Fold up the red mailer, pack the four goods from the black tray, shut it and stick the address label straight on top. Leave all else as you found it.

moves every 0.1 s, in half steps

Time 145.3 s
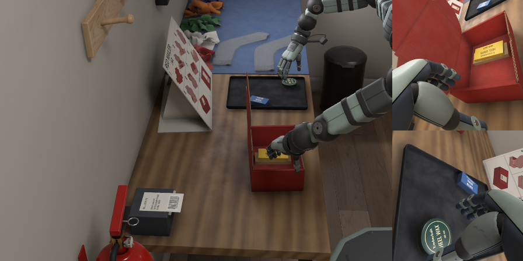C534 R579760721500600500428500431077t513494604i517584605m504584605r490584603e656686724 L552738555510598516555507417069t512502605i517420606m503420605r490419602e605645500

R497558500
R500552500t500502500i500499500m500498500r500499500
R502534499t500505500i500495500m500494500r500496500
R503518498
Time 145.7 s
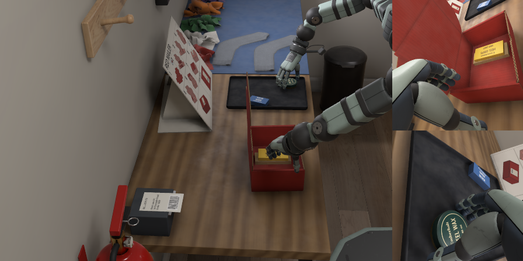C534 R579770721500600500428500431071t513497605i517581606m504581605r490582603e652687724 L552738555510598516555507417069t513502605i517420606m503420605r490419602e605645500

R503508498t499505500i500496500m500495500r500496500
Rt500502500i501500500m500499500r500497500
R502500499t500507500i500497500m500497500
Rt500510500i500495500m500496500r500494500
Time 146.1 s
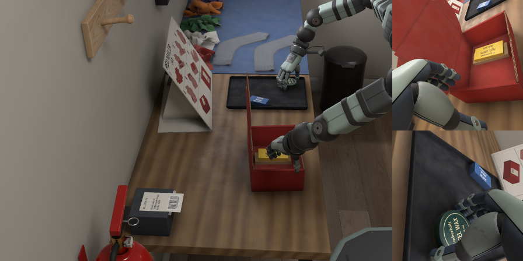C534 R579771721499600500428499431063t513503605i518578606m504578605r490578602e652687724 L552738555510598516555507417069t512502605i517420606m503420605r490419602e605645500

Rt500514500i500492500m500494500r500494500
Rt500514500i500491500m500493500r500493500
Rt500512499i500492500m500493500r500495500
Rt501513499i500492500m500492500r500495500
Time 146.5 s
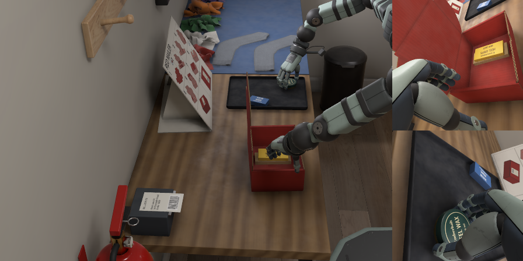C534 R579771721500600500428500431053t513508605i518573605m503575605r490572603e652687724 L552738555510598516555507417069t512502605i517420606m503420605r490419602e605645500

Rm500492500r500499500
Rr500499500
Rt500514499
hold
R503494500
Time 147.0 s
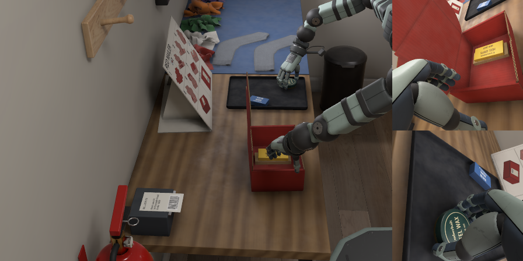C534 R579771721500600500428499431053t513508605i518572606m503574605r489571603e652687724 L552738555510598516555507417069t512502605i517420606m503420605r490419602e605645500

R502462499
R498428494
R490430470500498500500
R479450443500496500500
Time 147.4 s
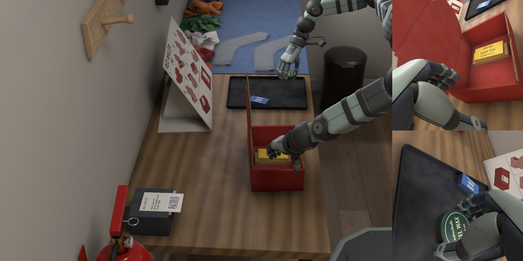C534 R577759717500600500428499430053t513508605i518572606m503574605r489571603e655687724 L552738555510598516555507417069t513502605i517420606m503420605r490419602e605645500

R470462422500496500500
R464466411500494500500t499514498
R461468404500494500500
R460470399500494500500
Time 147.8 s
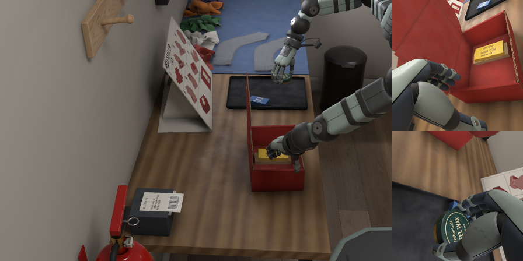C534 R569752698500600500431500428053t513508604i518572606m503574605r489571603e650685724 L552738555510598516555507417069t512502605i517420606m503420605r490419602e605645500

R459472398500494500500
R461474396500494500500
R461478396500494503500
R461480396500494503500
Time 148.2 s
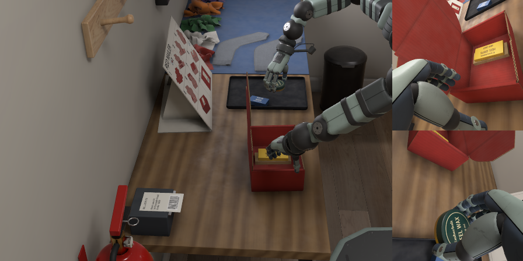C534 R560747675500600500434500425053t513508604i518572606m503574605r489571603e637681722 L552738555510598516555507417069t512502605i517420606m503420605r490419602e605645500

R462480395500494500500
R462480395500494500500e416488469
R465484396e419490464
R472492395498496501500
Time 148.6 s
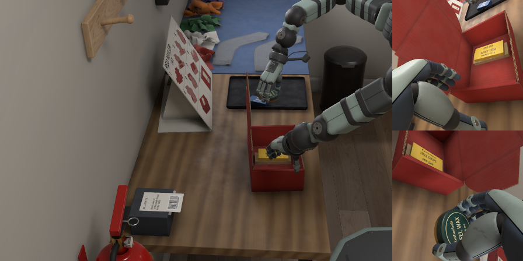C534 R552744653500600500437500422053t513508604i518572606m503574605r489571603e620677716 L552738555510598516555507417069t512502605i517420606m503420605r490419602e605645500

R483492392498494501500
R490494389498494501500
R495498388501496502500
R496500390501496502500e430500435
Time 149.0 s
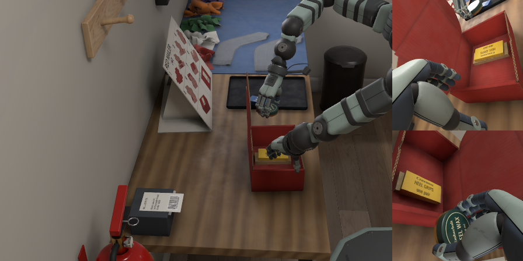C534 R550744629500600501440500420053t513508604i518572606m503574605r489571603e604674704 L552738555510598516555507417069t512502605i517420606m503420605r490419602e605645500

R497500394
R496502400
R497504404
R499506407
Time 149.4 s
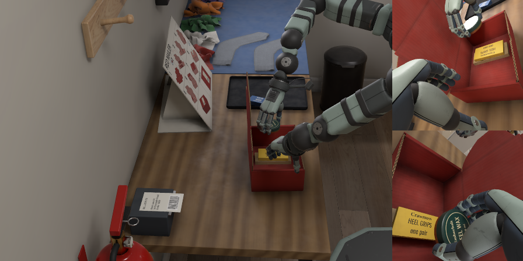C534 R549745607500600500441500419053t513508604i518572606m503574605r489571603e591674689 L552738555510598516555507417069t513502605i517420606m503420605r490419602e605645500

R499506410e459508423
R497506411e464514424
R498508413
R499508420
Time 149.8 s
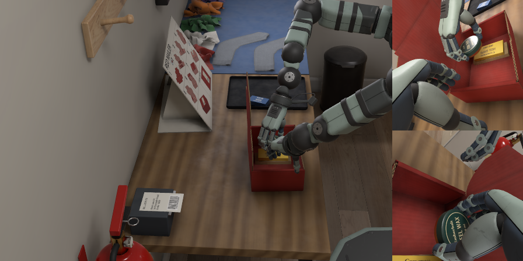C534 R548747587500600500441501419053t513508604i518572606m503574605r489571603e583676672 L552738555510598516555507417069t512502605i517420606m503420605r490419602e605645500

R502504450
R503500485
hold
hold
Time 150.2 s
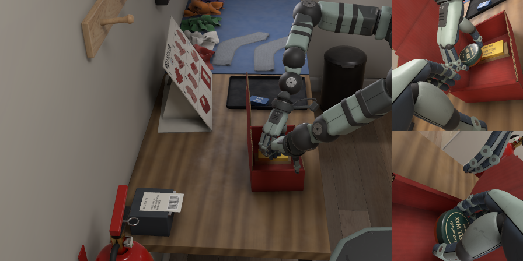C534 R548747583500600500441500420053t513508604i518572606m503574605r489571603e582676666 L552738555510598516555507417069t512502605i517420606m503420605r490419602e605645500

Rt499514499i499494500m501492499r501498500
R500506500
R502538499
R502574499
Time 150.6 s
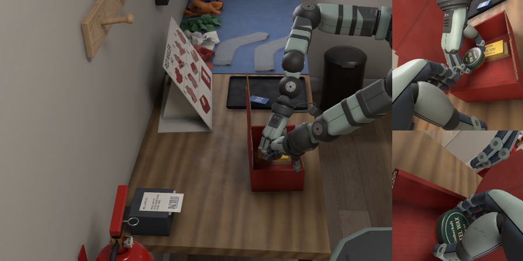C534 R548753583500600500441500419053t512507604i518571606m504574605r490571603e581678665 L552738555510598516555508417069t512502605i517420606m503420605r490419602e605645500

R500592500e495562491
R500590500e499562488
R503566500e501550492
R503536500t500511500i499496500m501495500r500499500e502530496
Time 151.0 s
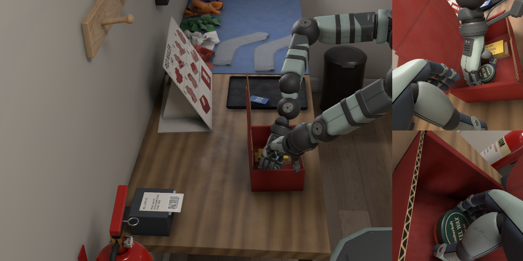C534 R548770582500600500441500420053t512507604i518571606m504574605r490571603e581690663 L552738555510598516555507417069t512502605i517420606m503420605r490419602e605645500

R502514503t500504500i500499500m500498500e501512502
Rt500499500i500501500m500501500r500501500
hold
R501496502i500501500m500501500r500502500
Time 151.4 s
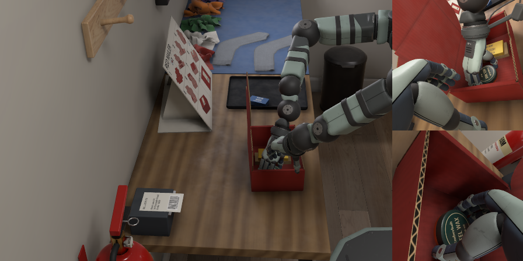C534 R548771582500600500441500420056t512505604i518572606m504575605r490572603e581691663 L552738555510598516555507417069t512502605i517420606m503420605r490419602e605645500

Rt500499500i500501500m500501500
Rt500497500i500503500m500503500r500504500
Rt500492500i500507500m500506500r500508500
Ri500507500m500506500r500508500
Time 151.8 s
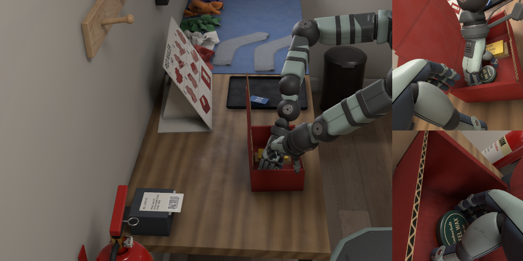C534 R548771582500600500441500420065t512501605i518577606m504580605r490578603e581691663 L552738555510598516555507417069t512502605i517420606m503420605r490419602e605645500

hold
R501492502m500501500
R503454500i500501500
R503412500
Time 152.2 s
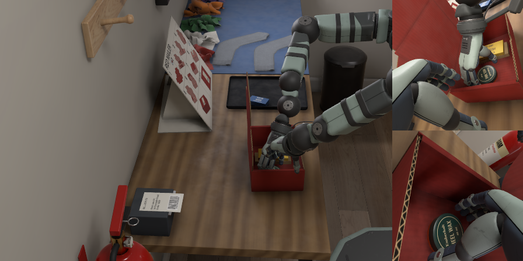C534 R548764582500600500441500420071t512497604i518581606m504582605r490581603e581688664 L552738555511598516555507417069t512502605i517420606m503420605r490419602e605645500

R501398502
R503410508t500498500i500503500m500502500r500503499
R505440529500502500500t500495499i500506499m500505500r500506499e510468533
R507470555500504500500t500493499i500507499m500507500r500507500e515488552
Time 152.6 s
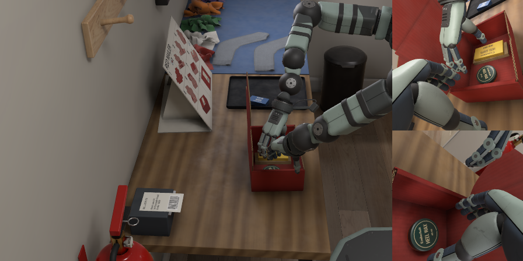C534 R548748586500600500440500420078t512494604i518585605m504585605r490585602e582677668 L552738555510598516555508417069t512502605i517420606m503420605r490419602e605645500

R507486581500504500500r500506500e522492569
R509490597500506500500e531494580
R511492605500508500500e540500588
R510494608500508500500
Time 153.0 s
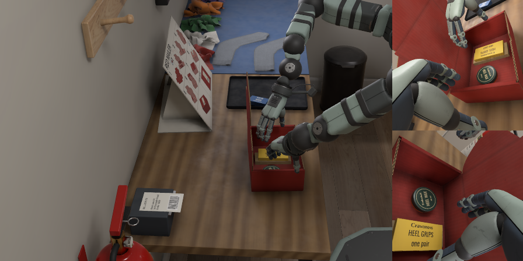C534 R550746607499600500436500423081t512490603i518589604m504589605r490589602e589676685 L552738555510598516555507417069t512502605i517420606m503420605r490419602e605645500

R510496608499506498500
R510494608499508498500
R510494608500508500500
R509494609500508500500e568506566
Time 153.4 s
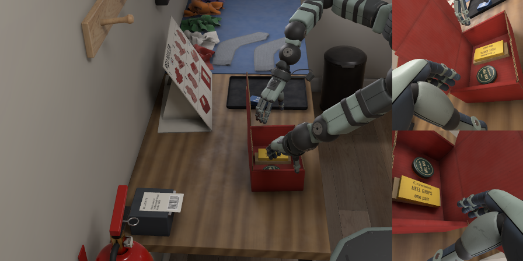C534 R551745630499600499432499427081t512490603i518589604m504589605r490589602e602675703 L552738555510598516555507417069t512502605i517420606m503420605r490419602e605645500

R509498609502510499500e568514559
R507496608502510499500
R506496599500510500500
R503498589500514500500
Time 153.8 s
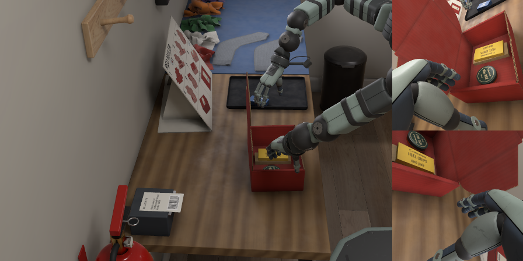C534 R552745653499600499426499433081t512490603i518589604m504589605r490589602e617677715 L552738555510598516555507417069t512502605i517420606m503420605r490419602e605645500

R500500568500520500500
R496504551502524499500
R493506540502528499500
R492508539500530500500
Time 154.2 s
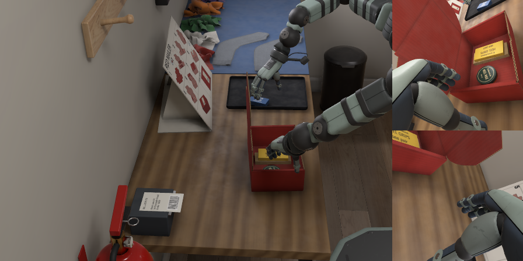C534 R551746664500600500415500448081t512490603i518589604m504589605r490589602e624678718 L552738555510598516555507417069t512502605i517420606m503420605r490419602e605645500

R494508538501532502500
R496508538501534502500
R495508536500534500500
R494510535500536500500
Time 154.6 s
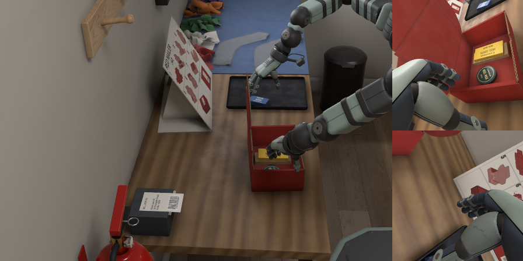C534 R549748673500600500404500471081t512490603i518589604m504589605r490589602e626679719 L552738555510598516555507417069t513502605i517420606m503420605r490419602e605645500

R494512535500538500500
R494512532500538500500
R493510530501536502500
R494510528501536502500
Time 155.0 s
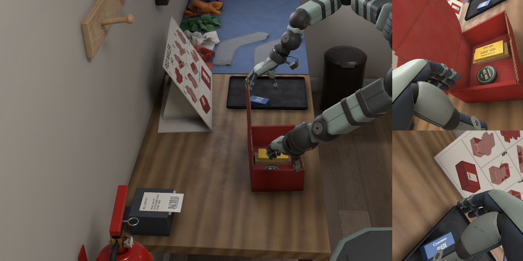C534 R547751680500600500400500498081t512490603i518589604m504589605r490589602e626679719 L552738555510598516555507417069t512502605i517420606m503420605r490419602e605645500

R495512526500538500500e482508493
R496512524500538500500
R494512522501538502500
R496512521501538502500
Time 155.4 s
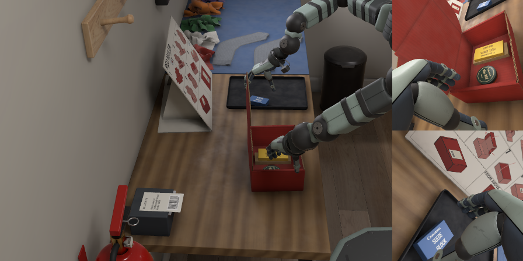C534 R545754685499600500404500527081t512490603i518589604m504589605r490589602e622680717 L552738555510598516555507417069t512502605i517420606m503420605r490419602e605645500

R496512518500536500500
R495512516500534500500
R497506510500522500500
hold
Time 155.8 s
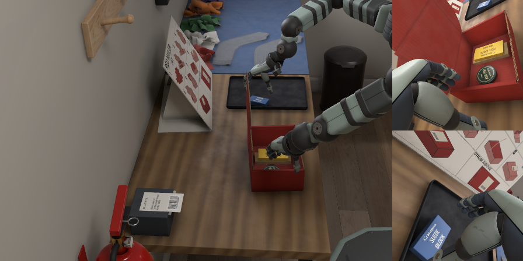C534 R544756688500600499411500546081t512490603i518589604m504589605r490589602e616680714 L552738555510598516555507417069t512502605i517420606m503420605r490419602e605645500

hold
hold
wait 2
R502500499
R500500497
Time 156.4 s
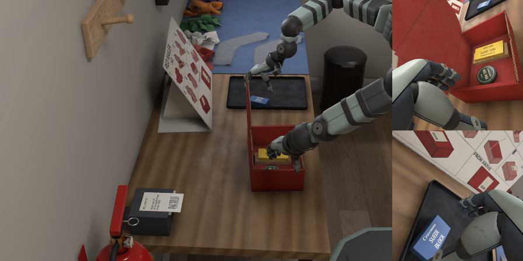C534 R544756688500600499411500546081t512490603i518589604m504589605r490589602e616680714 L552738555510598516555507417069t512502605i517420606m503420605r490419602e605645500

hold
hold
hold
R502526509500502500500
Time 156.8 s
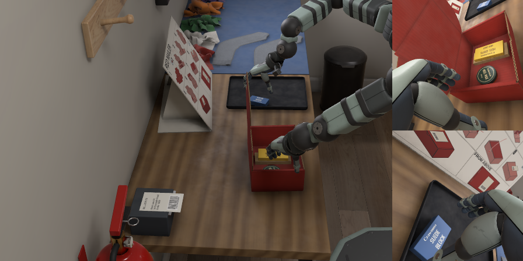C534 R544757688500600499411500546081t512490603i518589604m504589605r490589602e616680714 L552738555510598516555507417069t512502605i517420606m503420605r490419602e605645500

R498554517500504500500
R498562514
R501554504t500501500i500496501m500499500r500498500
R503536500501500502500t500504501i500494501m500495500r500495500
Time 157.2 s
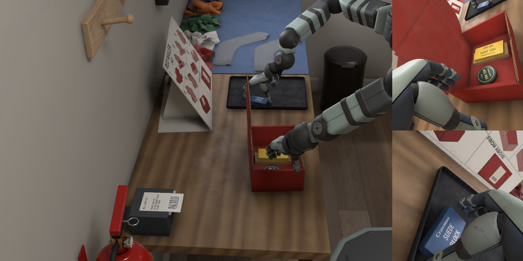C534 R544769690500600500412500547081t512491603i518586605m504588605r490588602e615684713 L552738555510598516555507417069t512502605i517420606m503420605r490419602e605645500

R502520499t500505501i500494501r500495500
R502508499t500505501m500495500r500495500
Rt500506501m499500500
Rt500509501i500496500m500499500
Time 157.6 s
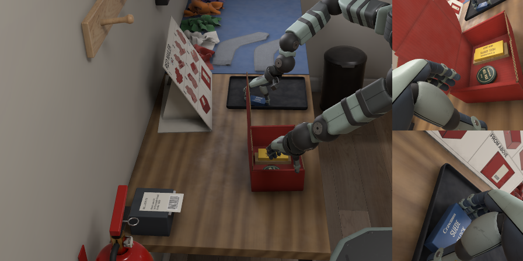C534 R544771690499600500412499547074t512496605i518582606m503584605r490583602e614686713 L552738555510598516555507417069t512502605i517420606m503420605r490419602e605645500

Rt501514501i500493501m500497500r500496500
Rt501515501i500492501m500495500r500495500
Rt501514501i500493501
Rt500514500i499491500m500497500
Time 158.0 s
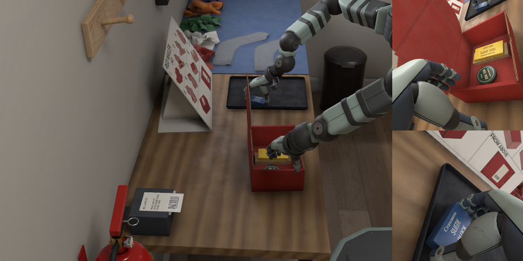C534 R544771690500600500412500547067t513501605i518580606m503581605r490580602e614686713 L552738555510598516555507417069t512502605i517420606m503420605r490419602e605645500

hold
hold
Rt500515500i500491501m500497501r500497500
Rm500498500
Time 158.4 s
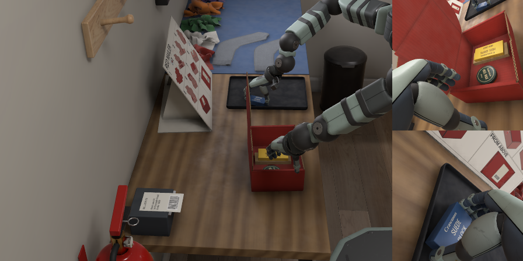C534 R544771690499600500412500547066t512501605i518579605m503580605r490580602e614686713 L552738555510598516555507417069t513502605i517420606m503420605r490419602e605645500

hold
hold
hold
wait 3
R502462499
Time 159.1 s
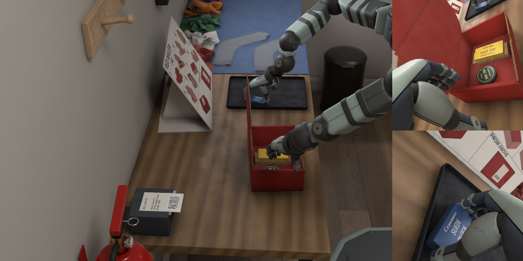C534 R544771690500600500412500547066t512501605i518579606m503580605r489580602e614686713 L552738555510598516555507417069t512502605i517420606m503420605r490419602e605645500

R503428498500498500500e512476509
R504432492500492500500e516482508
R506460485500484500500
R505474481500476500500
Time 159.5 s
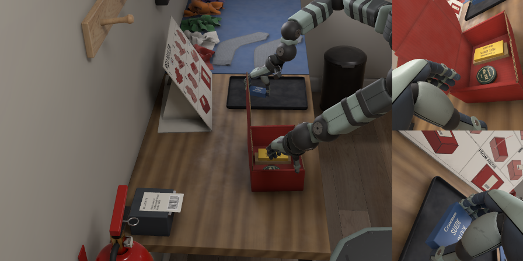C534 R544759689500600500409500542066t512501605i518579606m503580605r489580602e618682715 L552738555510598516555507417069t512502605i517420606m503420605r490419602e605645500

R504476479500472500500
R504480476500470500500
R506480475500468500500
R509480473500464500500
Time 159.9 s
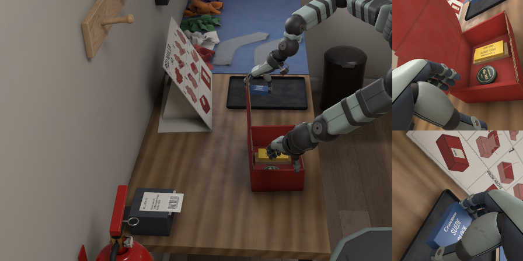C534 R545755684500600500402500520066t512501605i518579606m503580605r489580602e621681717 L552738555510598516555507417069t512502605i517420606m503420605r490419602e605645500

R509480473500464500500
R508482471500464500500
R508484471500462500500
R507484470500462500500
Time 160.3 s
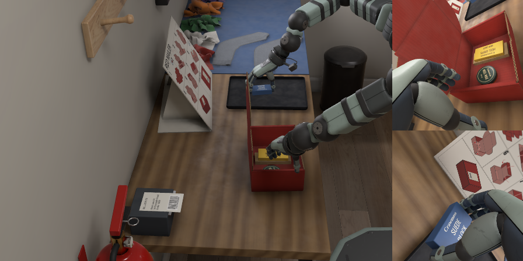C534 R547751678500600500400500492066t512501605i518579606m503580605r489580602e625680718 L552738555510598516555507417069t512502605i517420606m503420605r490419602e605645500

R507486470500462500500
R507486470500462500500
R508486468499462498500
R508488468499462498500
